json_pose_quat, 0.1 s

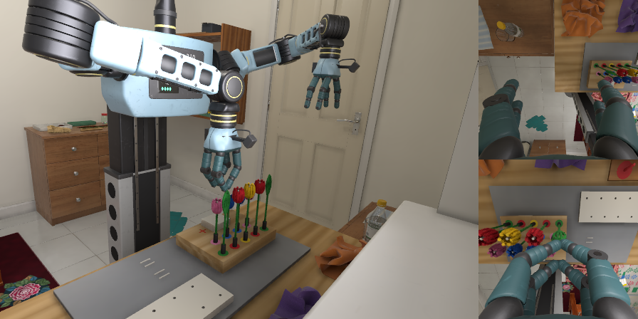R 382 -77 224, 3 1 -100, 1 -100 -1, 0, tips 18 -2 128, 19 9 131, -19 6 131, -19 -6 131. L 425 316 405, 0 0 -100, 0 -100 0, 112, tips 19 66 131, 19 -66 131, -19 -66 131, -19 66 131. Base. Camera 825 -554 465, -61 74 -27, 76 65 7
{"right": {"position": [0.382, -0.077, 0.224], "rotation": [0.004, -1.000, -0.007, -0.013], "gripper": 0.000, "thumb": [0.018, -0.002, 0.128], "index": [0.019, 0.009, 0.131], "middle": [-0.019, 0.006, 0.131], "ring": [-0.019, -0.006, 0.131]}, "left": {"position": [0.425, 0.316, 0.405], "rotation": [0.001, 1.000, 0.000, 0.000], "gripper": 0.112, "thumb": [0.019, 0.066, 0.131], "index": [0.019, -0.066, 0.131], "middle": [-0.019, -0.066, 0.131], "ring": [-0.019, 0.066, 0.131]}, "base": [0.000, 0.000, 0.000]}

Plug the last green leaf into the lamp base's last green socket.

{"right": {"position": [0.382, -0.079, 0.220], "rotation": [0.002, -1.000, -0.005, -0.001], "thumb": [0.019, 0.000, 0.129], "index": [0.019, -0.002, 0.128], "middle": [-0.019, -0.003, 0.127], "ring": [-0.019, 0.003, 0.127]}, "left": {"position": [0.427, 0.316, 0.405], "rotation": [0.000, 1.000, 0.000, -0.002]}}
